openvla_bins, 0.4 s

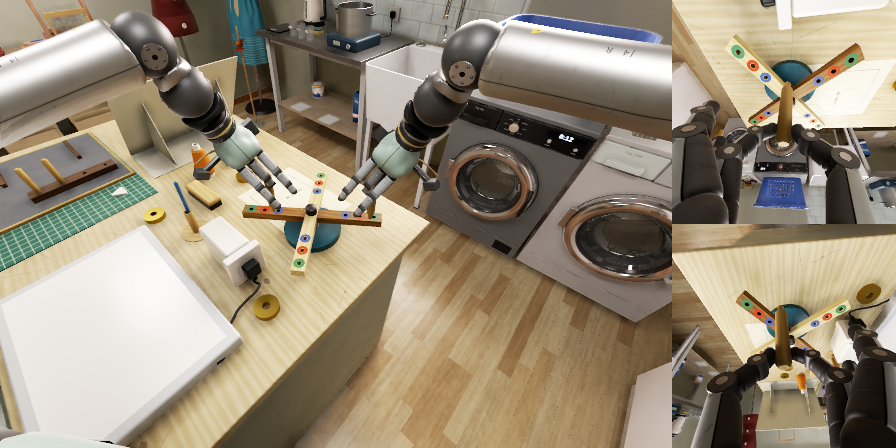R 83 -83 627, -31 44 85, -67 53 -52, 11, tips 0 -16 144, 23 78 145, 0 13 146, -23 78 145. L -157 -102 647, 33 45 83, -62 -57 55, 11, tips 0 16 144, 23 -78 145, 0 -13 146, -23 -77 146. Base. Head 8 46. Camera 672, 0 -69 -72

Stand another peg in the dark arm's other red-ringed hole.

128 128 128 128 128 128 0 128 128 128 128 128 128 128 128 128 128 128 128 128 128 128 128 128 128 1 128 128 128 128 128 128 128 128 128 128 128 128 155 111 126 128 128
